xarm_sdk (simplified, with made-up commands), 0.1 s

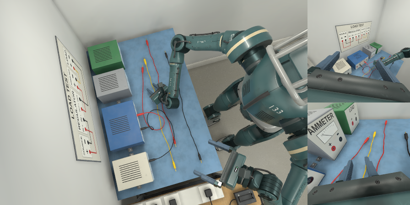R 439 -365 59, 24 -79 -56, -95 -30 3, 36. L 425 100 496, 58 -75 -30, -81 -56 -18, 110. Base. Camera 560 69 1291, -7 -27 -96, -90 43 -5
right.set_servo_cartesian([438.9, -365.2, 59.4, 177.0, -55.9, -69.9])
right.set_gripper_position(278)
left.set_servo_cartesian([425.2, 99.8, 495.5, -149.2, -69.5, -84.7])
left.set_gripper_position(850)
base.move(0.0, 0.0, 0.0)

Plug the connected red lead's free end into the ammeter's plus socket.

right.set_servo_cartesian([427.3, -415.6, 56.3, 177.2, -56.4, -78.6])
left.set_servo_cartesian([425.2, 99.8, 495.5, -149.2, -69.5, -84.6])
